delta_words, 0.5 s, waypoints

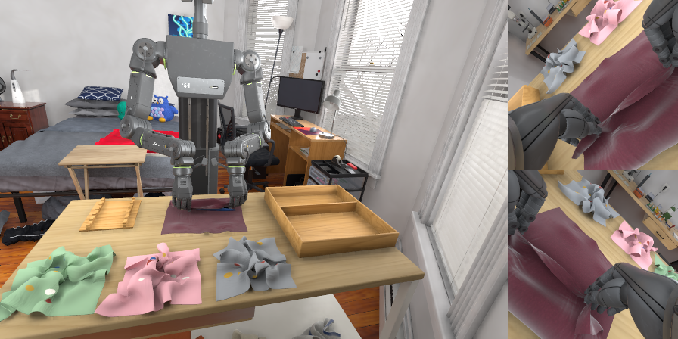R -198 471 784, -7 96 27, 24 28 -93, 0, tips 15 40 104, 19 49 107, 3 36 103, -11 38 102, -23 40 92. L -42 470 823, -6 96 28, -24 -29 93, 0, tips 14 -42 104, 19 -45 107, 3 -39 106, -11 -39 102, -24 -40 92. Base. Camera 499, 3 37 93, 100 -8 0

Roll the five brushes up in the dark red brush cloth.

R right 2 down 5 near 8 tipaway 2 tipleft 1t505540472i495469485m501494496r500500500l500500500 L right 3 down 4 near 7 tipaway 2 tipleft 1t505461473i495529484m501512492l500499500 B500500500
